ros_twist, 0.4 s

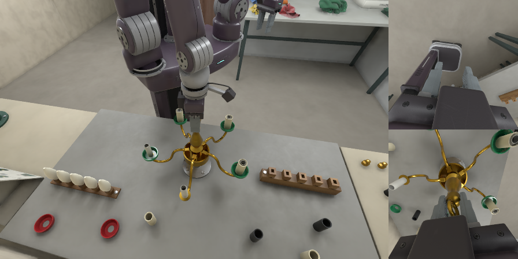R 310 -172 258, -1 0 -100, -76 65 0, 27. L 72 412 330, 0 0 -100, 100 -5 0, 42. Base. Camera 612 -390 670, -53 37 -76, 60 80 -3

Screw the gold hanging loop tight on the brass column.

right_twist: {linear: {x: 0.000, y: 0.000, z: 0.001}, angular: {x: 0.00, y: 0.01, z: -0.57}}
right_gripper: {position: 0.021}
left_twist: {linear: {x: 0.000, y: 0.000, z: 0.000}, angular: {x: 0.00, y: 0.00, z: 0.00}}
left_gripper: {position: 0.042}
cmd_vel: {linear: {x: 0.000, y: 0.000}, angular: {z: 0.000}}
